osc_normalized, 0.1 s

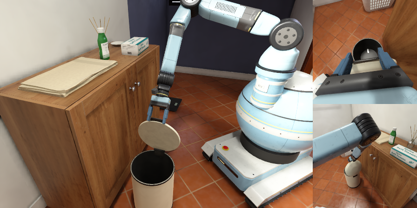R 799 -121 611, 47 46 -75, 71 -70 1, 73. Camera 1134 608 1185, -36 -78 -51, -91 43 -1

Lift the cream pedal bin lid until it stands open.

[-0.070, -0.068, 0.005, 0.028, -0.017, 0.002, -0.43]
